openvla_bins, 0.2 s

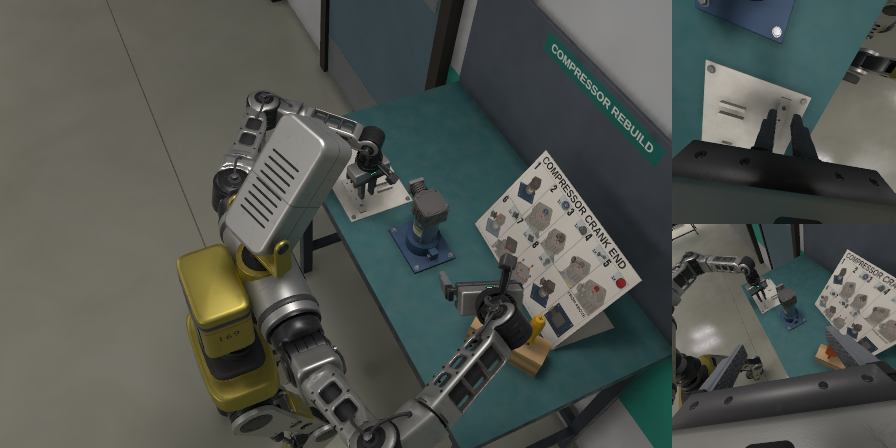R 266 102 1282, -7 -31 95, 100 -4 7, 110. L 84 -89 1856, -3 59 81, -86 40 -32, 21. Base. Camera 2343, 3 -59 -81

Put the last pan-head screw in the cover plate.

128 128 128 128 128 128 255 122 135 148 127 137 141 48 128 128 128
